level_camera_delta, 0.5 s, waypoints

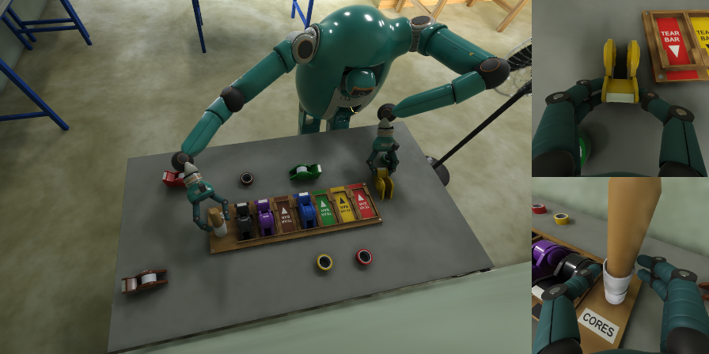R -142 778 273, 51 39 -77, -78 -17 -60, 51, tips 0 -37 146, 12 31 147, -12 32 147. L 496 840 519, 5 73 -68, -100 0 -8, 38, tips 0 28 145, 12 -28 146, -12 -28 146. Base. Camera 879, 2 87 50, 100 -3 0

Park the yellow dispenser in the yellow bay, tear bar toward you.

R487492525501499501504t500501500i500505500m500504500 L501502501501500500485t500475491i500520494m500519494
